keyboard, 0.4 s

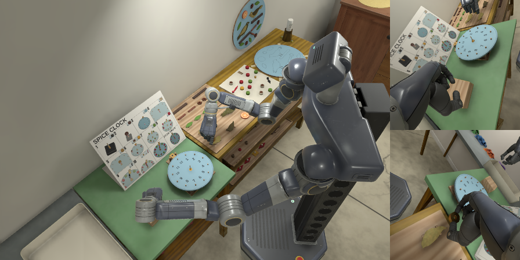R 6 1225 929, 0 100 0, -21 0 -98, 12, tips 17 28 107, 18 64 108, 6 45 63, -10 43 56, -22 42 51. L -216 1139 541, 0 100 0, 6 0 -100, 9, tips 17 -30 106, 18 -64 108, 7 -44 74, -10 -40 66, -21 -39 60. Base. Camera 1296, -5 77 63, 100 7 0

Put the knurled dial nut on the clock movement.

R> a50 r9 s70 q16 x12
